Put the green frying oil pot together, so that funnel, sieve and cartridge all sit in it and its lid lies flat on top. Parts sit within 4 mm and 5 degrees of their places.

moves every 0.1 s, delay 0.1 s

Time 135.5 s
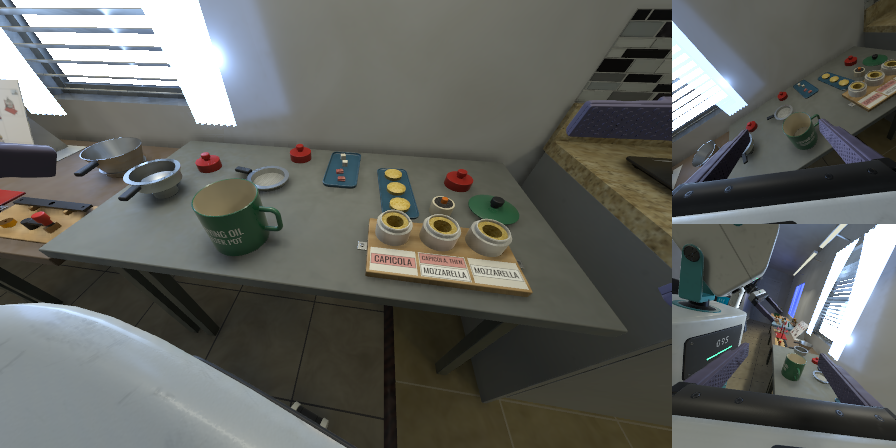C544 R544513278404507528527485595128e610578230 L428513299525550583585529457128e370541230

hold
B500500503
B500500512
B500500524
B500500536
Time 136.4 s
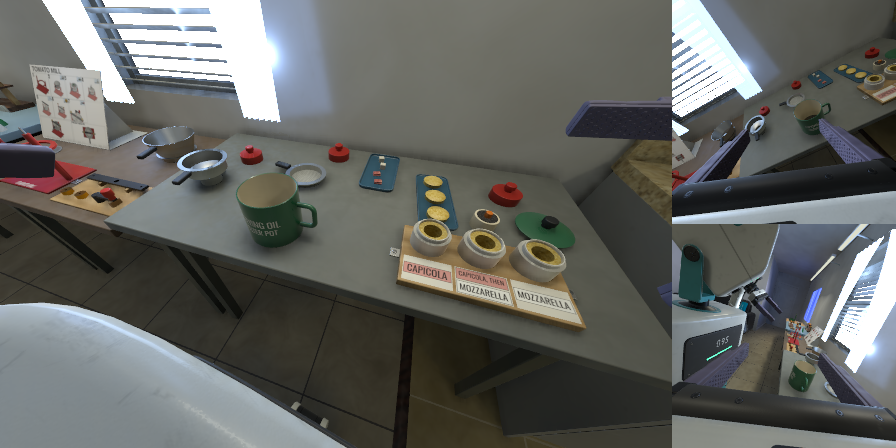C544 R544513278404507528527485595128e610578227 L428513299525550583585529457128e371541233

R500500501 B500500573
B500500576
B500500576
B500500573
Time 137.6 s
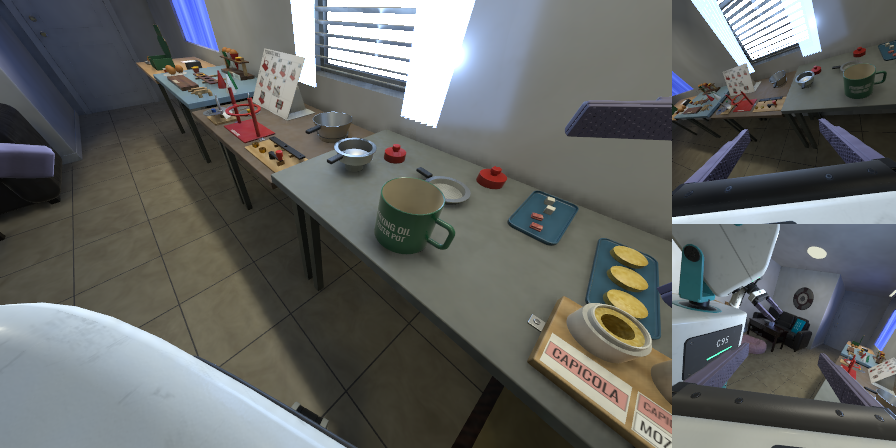C544 R544513278404507528527485595128e610578230 L428513299525550583585529457128e370542230

hold
hold
hold
L501502507500500500472
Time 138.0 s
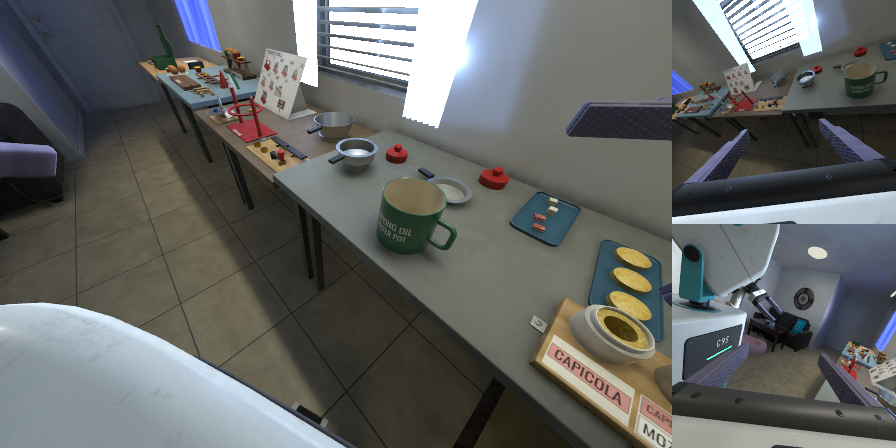C544 R544513278404507528527485595128e610578230 L428513299525550583585529457128e370541230

L502505516499501500500
L504510529499502499500
L505513540499502498500
L506515547498501498500
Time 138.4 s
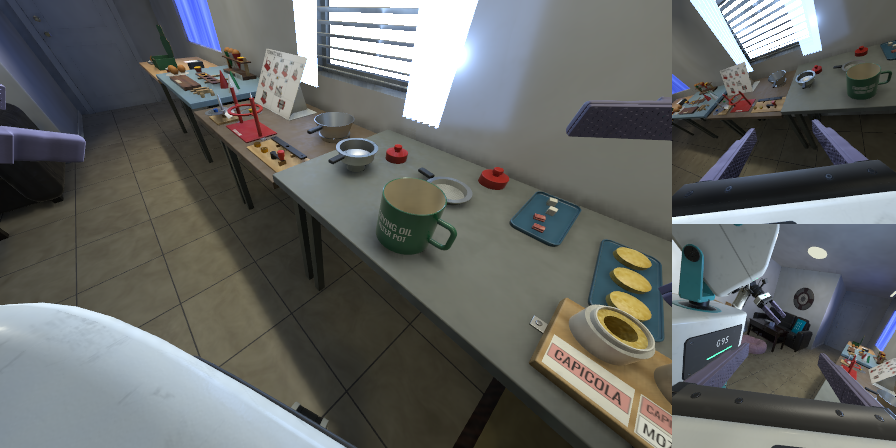C544 R544513278404507528527485595128e610578230 L430517311528551581585527454100e369541234

L506516549498501499500
L507516549499502499500
L508517548499502498500
L510517547499502498500
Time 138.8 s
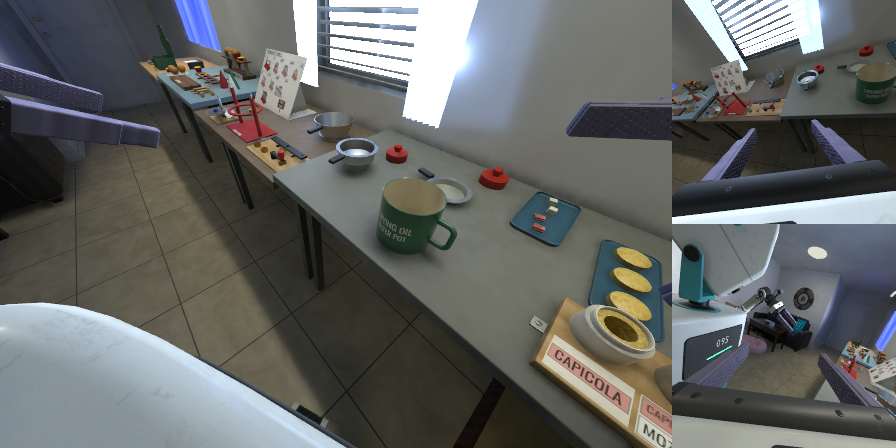C544 R544513278404507528527485595128e610578230 L433525333531553579584523451100e368536242

L513518545499502499500
L517519543498502498500
L520519542498502498500e501492538
L523520540498502498500
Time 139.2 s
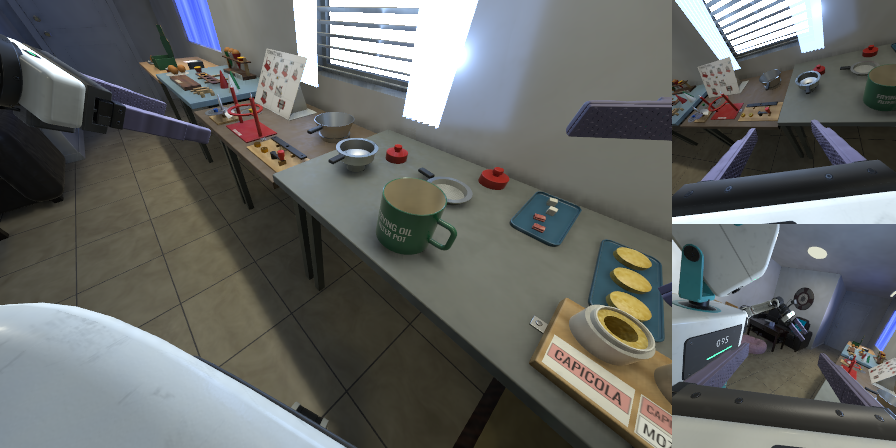C544 R544513278404507528527485595128e610578230 L441534354536555575582519446100e368531256

L527521537498503498500
L530522534498503498500
L533522533498502497500
L535523532498502497500
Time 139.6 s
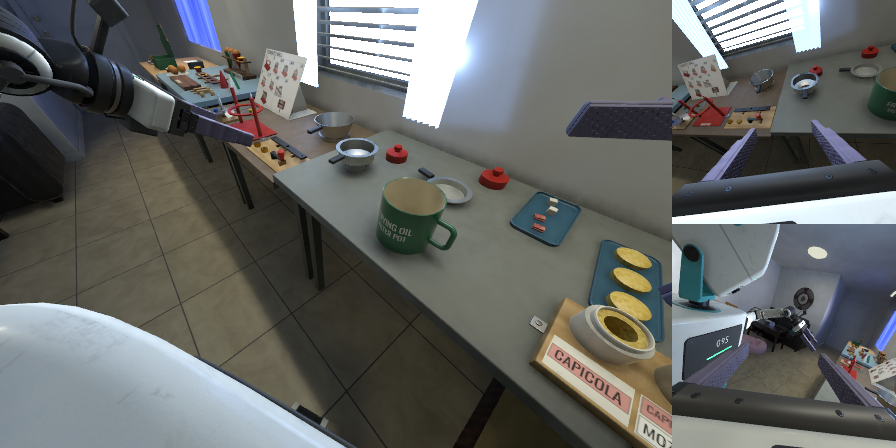C544 R544513278404507528527485595128e610578230 L453543367540557572581515443100e372530273

L536524531497503498500
L537524531497503498500
L537524531498503497500
L537523530498503497500
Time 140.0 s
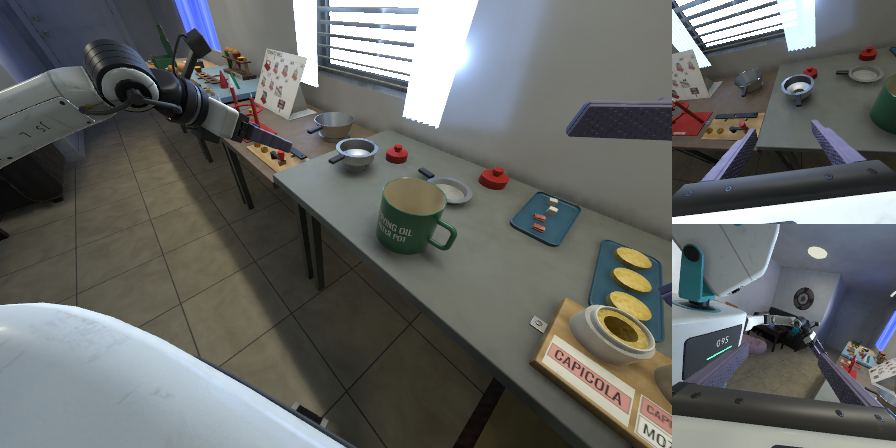C544 R544513278404507528527485595128e610578230 L471555383546559566578509438100e380532291

L537523530497503497500
L537524531497503498500e530507534
L536523530498503498500e530506530
L533520527498502497500
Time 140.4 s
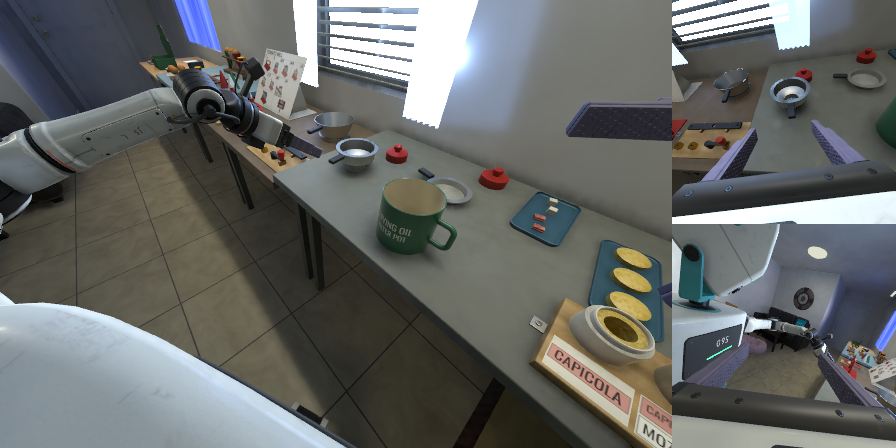C544 R544513278404507528527485595128e610578230 L487566396551560561575503434100e393535306

L529518524498502497500
L523515519
L516510514499501499500
L509505508
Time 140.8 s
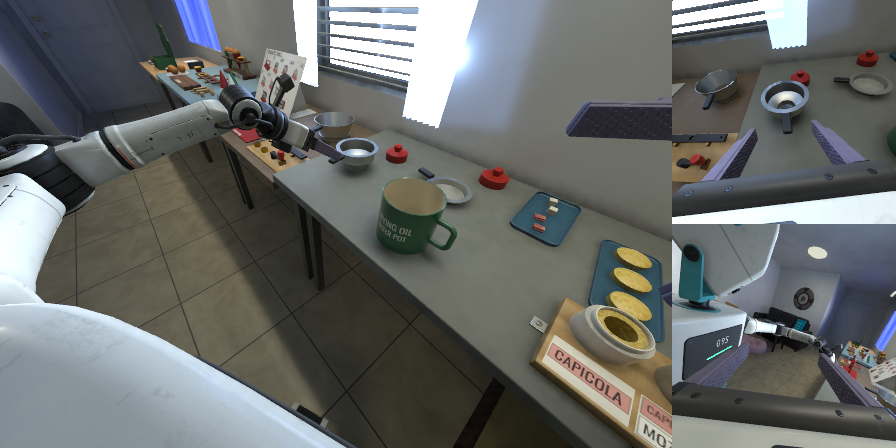C544 R544513278404507528527485595128e610578230 L496571403554561559573500432100e403538313

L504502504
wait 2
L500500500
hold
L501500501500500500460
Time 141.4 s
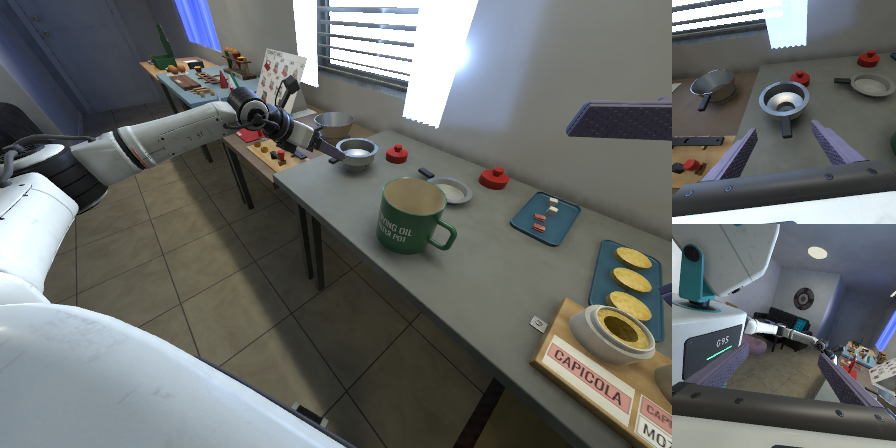C544 R544513278404507528527485595128e610578230 L497572404554560559574500432100e405539314

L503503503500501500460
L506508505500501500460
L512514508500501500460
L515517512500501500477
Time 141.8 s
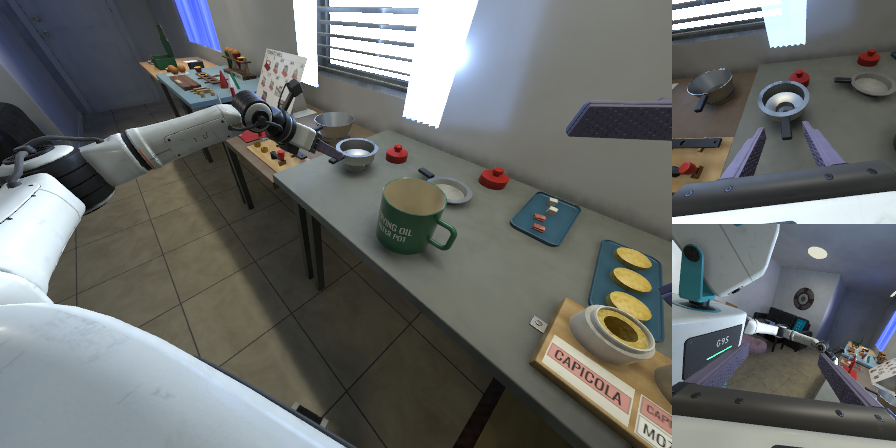C544 R544513278404507528527485595128e610578230 L500575406555560558573500431060e408540316

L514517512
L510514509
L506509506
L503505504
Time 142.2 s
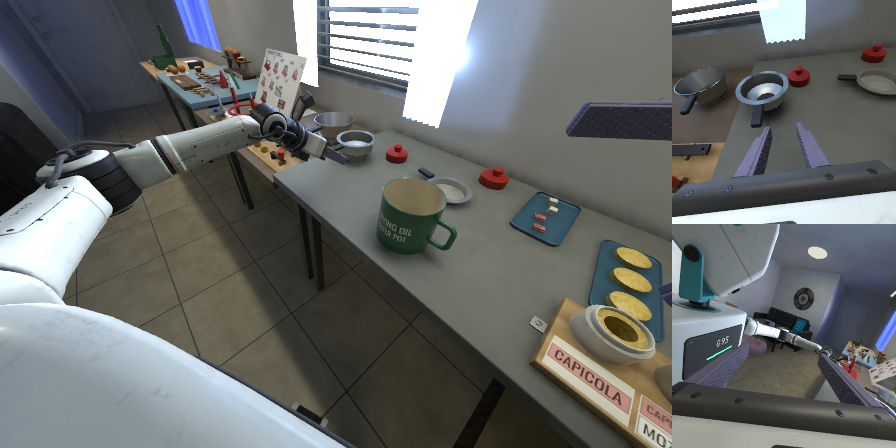C544 R544513278404507528527485595128e610578230 L505582410555560557572500431045e414543319

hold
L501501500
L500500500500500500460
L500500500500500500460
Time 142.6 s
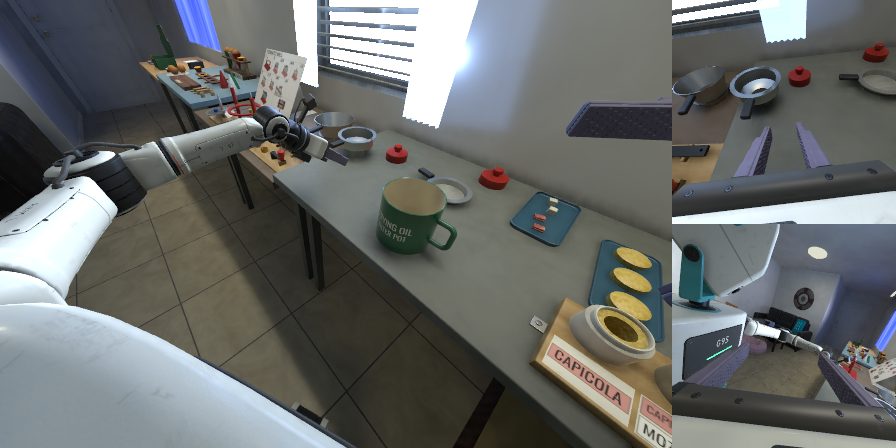C544 R544513278404507528527485595128e610578230 L505582411555560557572500431045e414543319

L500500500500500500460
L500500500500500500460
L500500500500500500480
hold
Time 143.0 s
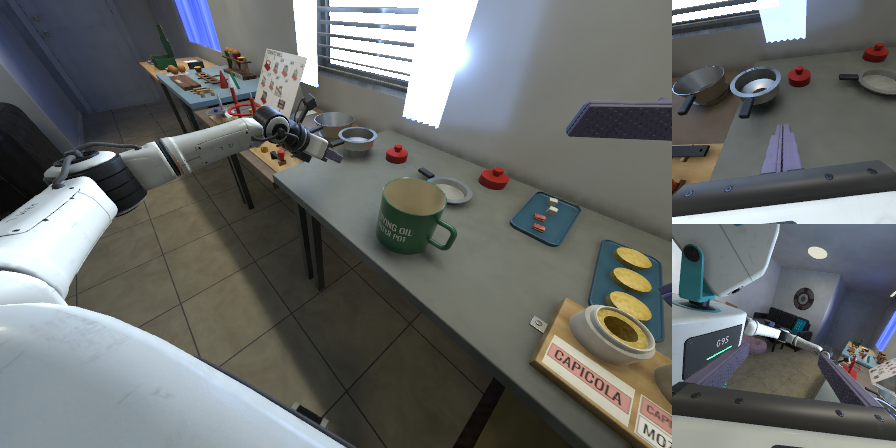C544 R544513278404507528527485595128e610578230 L505582411555560558572500431000e414543319

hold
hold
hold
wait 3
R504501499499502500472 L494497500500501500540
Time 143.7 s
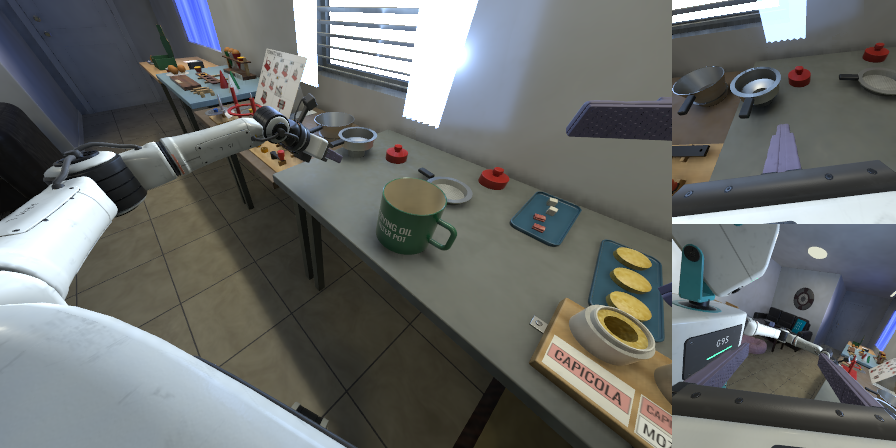C544 R544513278404507528527485595128e610578230 L505582411555560557572500431000e414543319

R509503498497505500500 L487493500500502500540
R517506497495510499500 L477486500500504500540
R524508496494514499500 L468482501500506500540
R527509495493516499500 L465480501500507500540
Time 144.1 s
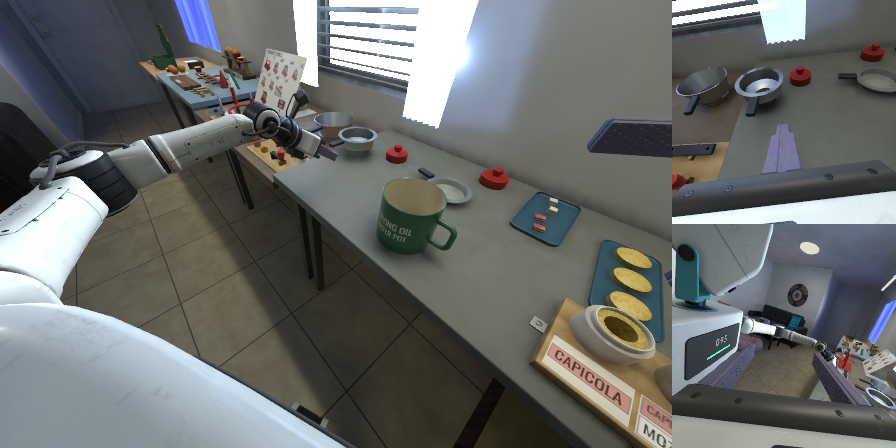C544 R550515277408509538537490592100e613579221 L497578411558560555569500428019e408541316

R528509495492516499500 L468482501500506500540
R529509495492516499500 L478488501500504500540
R529510495492516498500 L489494501500502500531
R530511495492517498500
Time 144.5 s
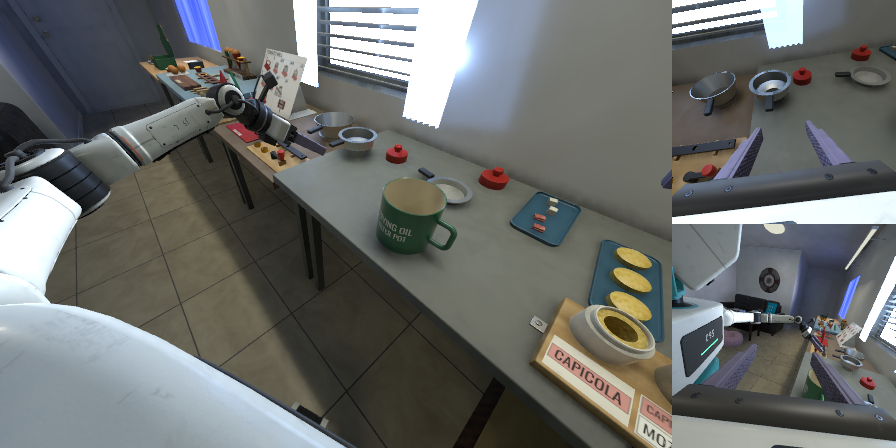C544 R563519274421516559559499580100e618578206 L486571411562560550563500422098e404540314

R530510494492517499500e503498477 L499499500
R530510494492516499500e502498480
R530511494492516499500e501497480
R530510493492517499500e502495481
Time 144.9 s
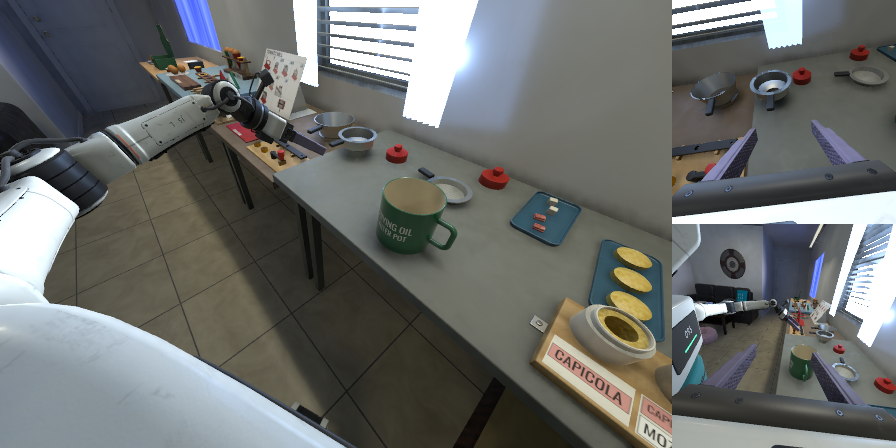C544 R576524272438526574578507562100e618577196 L485571411562560550563500422100e404540314

R530510493491517499500e503494483
R531511493491516498500
R531511492492516498500
R531510492492517499500
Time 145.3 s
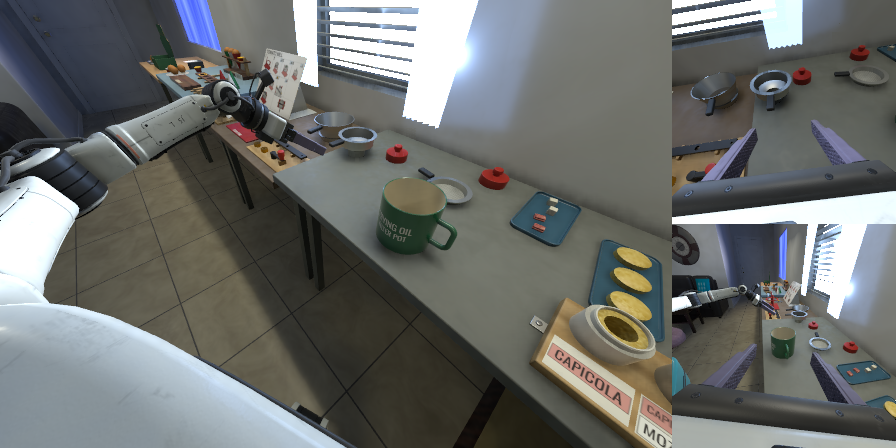C544 R592529268462538584593512536100e619575189 L485571411562560550563500422100e404540314

R531510492492517499500
R531510491492516498500
R531510491492516499500e502490482
R531510491492517499500e502487477
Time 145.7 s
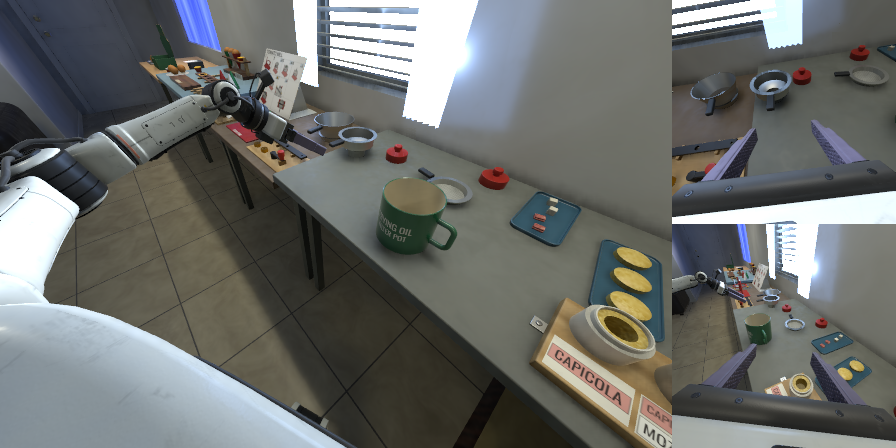C544 R604533264482547586598513513100e620572182 L485571411562560550563500422100e404540314

R531511490492517498500e501487481
R531510490492517498500e501486481
R531510490492517499500e501485482
R531510489492517499500
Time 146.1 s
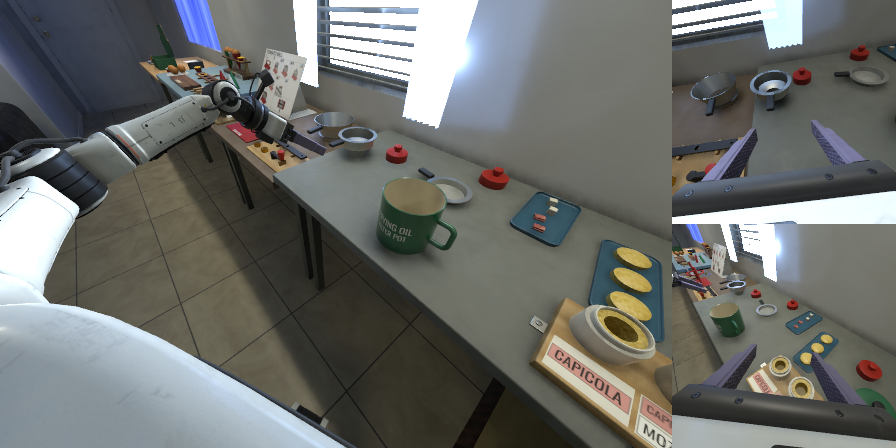C544 R618537260505558581598511486100e620566174 L485571411562560550563500422100e404540314

R531510488492517499500e502486488
R530510488492517499500e501483485
R529509489492516498500
R527508489493515498500
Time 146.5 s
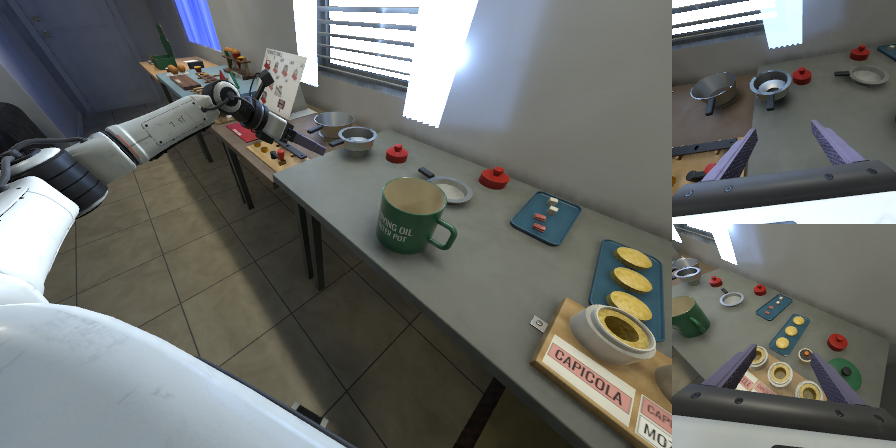C544 R631542255526567570591507460100e621560169 L485571411562560550563500423100e404540314

R524508490493514499500
R519506492495511499500
R513504494496507499500
R508503497498504500500
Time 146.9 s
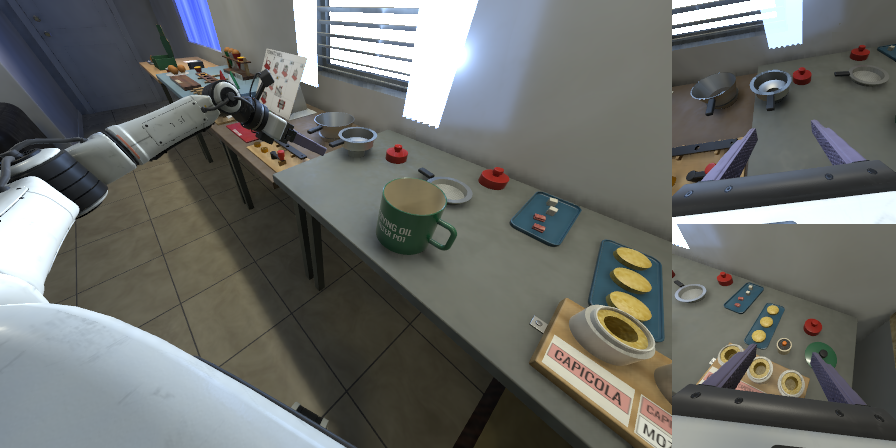C544 R641545251539573556582500443100e622556168 L485571411562560550563500423100e404540314

R504502499499502500500
hold
hold
B501500500
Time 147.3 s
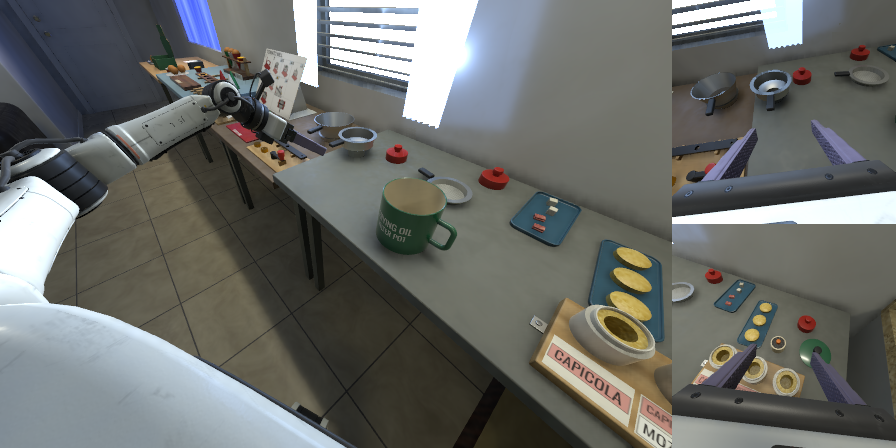C544 R642546250540573555581500441100e622556168 L485571411562560550563500423100e404540314

B510500499
B524500498
R501501502 B538500497
L501503502 B544500497
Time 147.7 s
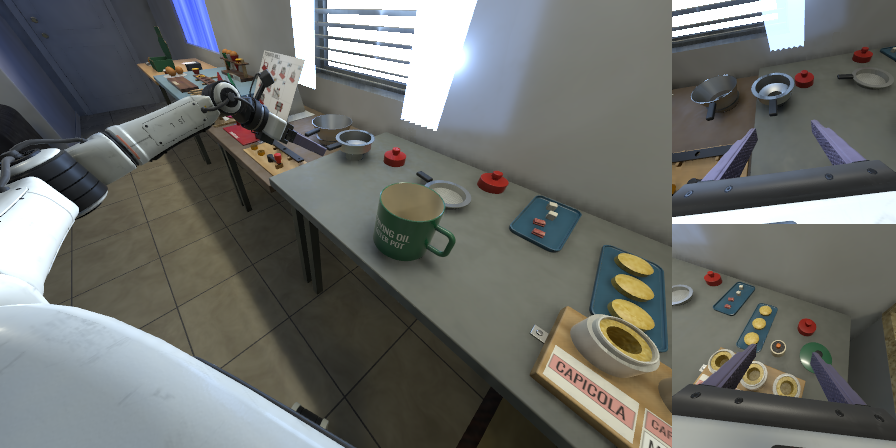C544 R642545250540573555581500441100e622556168 L485571411562560550563500423100e404540314

B540500497
B527500498
B511500499
hold
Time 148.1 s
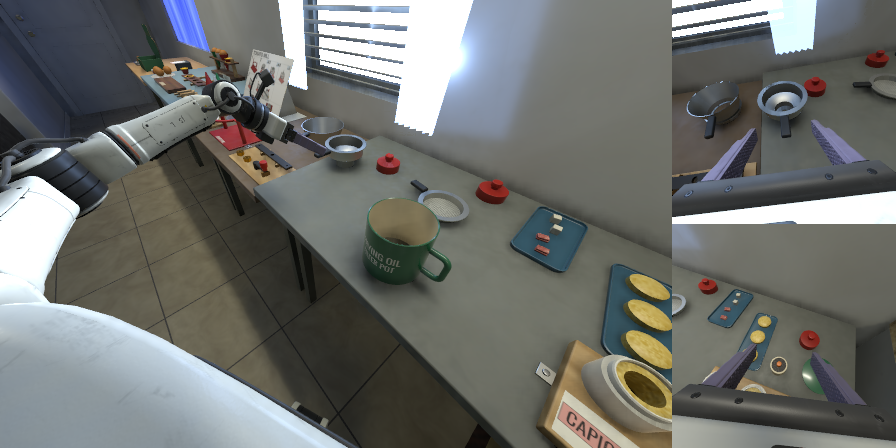C544 R642546250540573555581500441100e622555167 L485571411562561550563500422100e404540313

hold
hold
hold
hold
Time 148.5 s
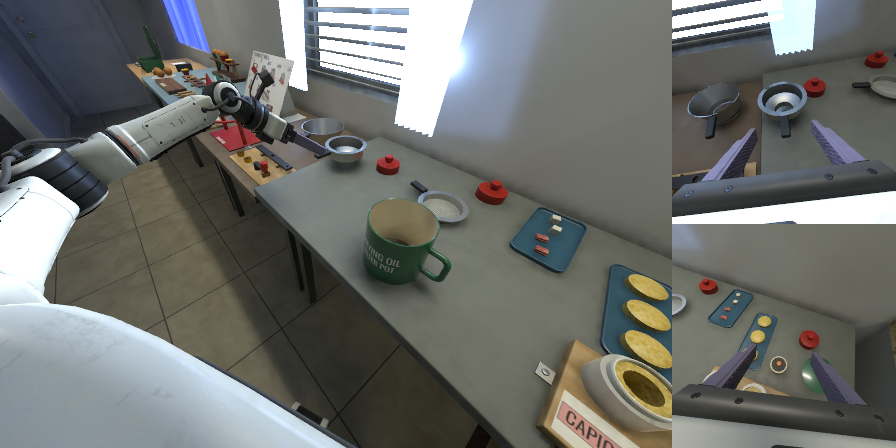C544 R642545250540573555581500441100e622556168 L485571411562560550563500423100e404540314

L500500500500500500460
L502502502500500500460
L505506503500500500460
L509511506
L512514509500500500463
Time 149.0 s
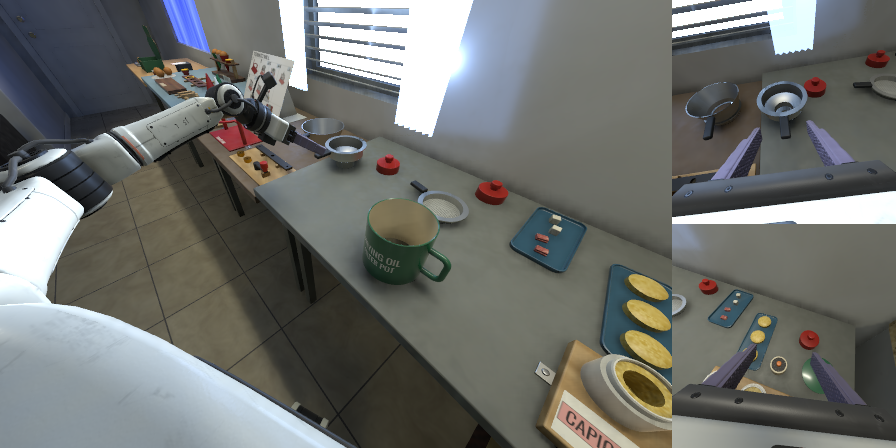C544 R642545250540573555581500441100e622556168 L488574413562560550563500422060e406541315

L514516510
L514516510
L511514508
L508511506
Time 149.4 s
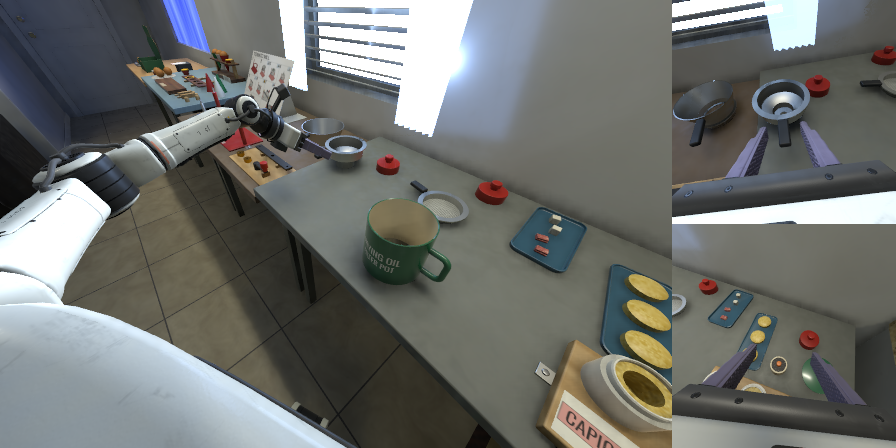C544 R642545250540573555581500441100e622556168 L493581417562560550563500422046e413544318

L504507504
L503504503
hold
hold
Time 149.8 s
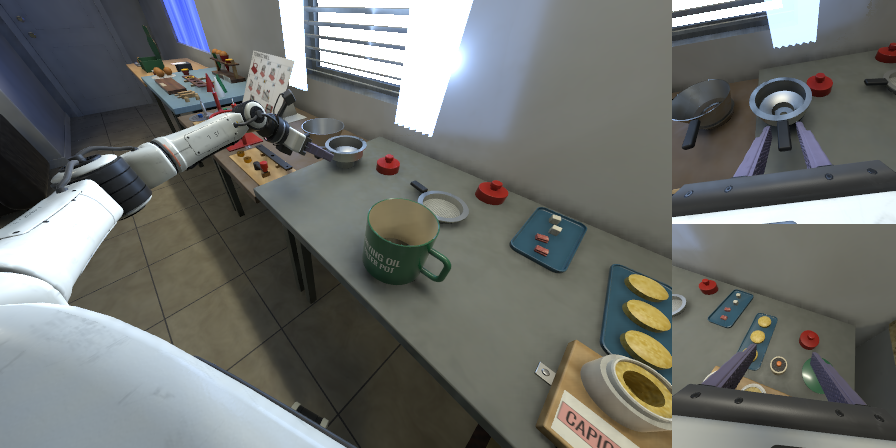C544 R642545250540573555581500441100e622556168 L494582418562560550563500422046e416545319

L499500500500500500460
L500500500500500500460
L500500500500500500460
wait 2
L500500500500500500475
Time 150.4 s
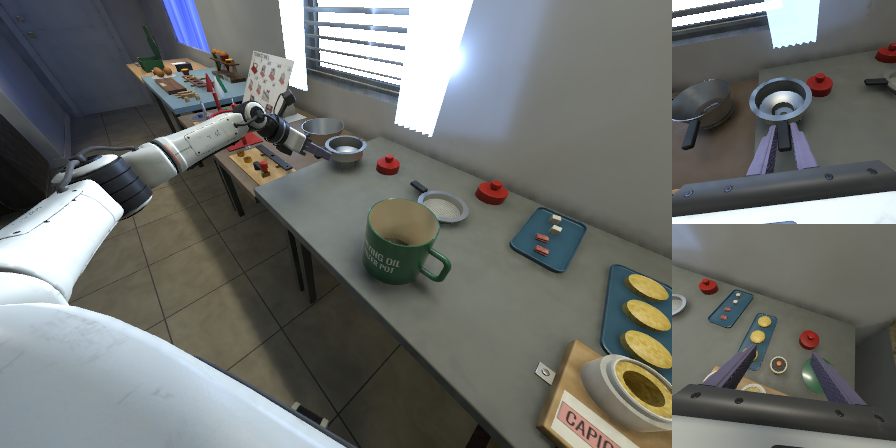C544 R642545250540573555581500441100e622556168 L494582418562560550563500422022e415545319

hold
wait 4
L500489500
L500478498
L503466490501503499500
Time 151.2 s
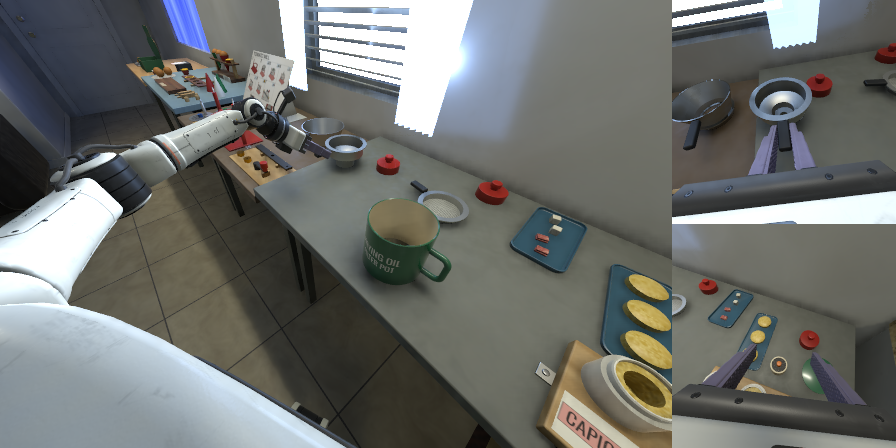C544 R642545250540573555581500441100e622556168 L494576417562561550563500422022e415543319

L505461479501507499500
L506461469501510499500
L508465461501512499500
L510467457500512499500
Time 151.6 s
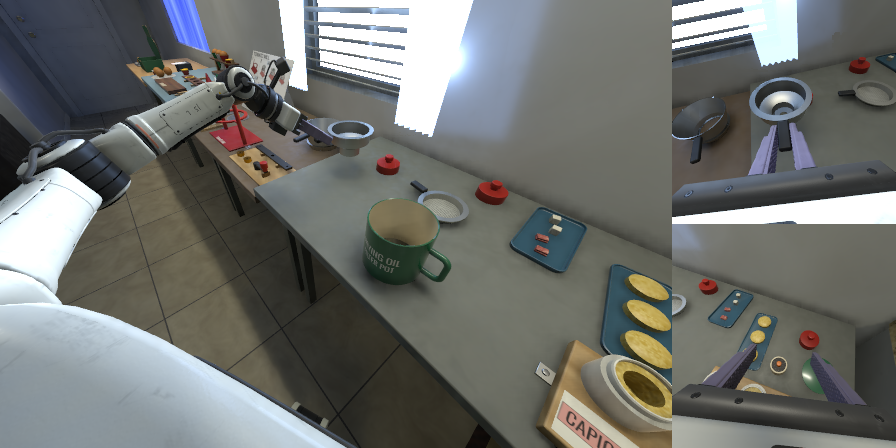C544 R642545250540573555581500441100e622556168 L497561402569561540550500413022e409538317

L510467457500513499500
L510470455500514499500
L509474454500514499500
L510478452500515499500
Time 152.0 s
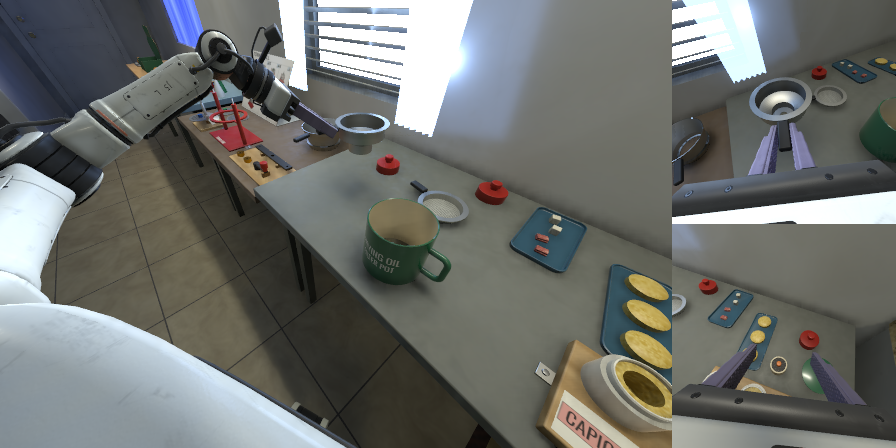C544 R642545250540573555581500441100e622556168 L501550385575561527534500406022e404535314

L510482450500516499500
L510486449500515499500
L510488450500515499500
L508492457500513499500e494498496
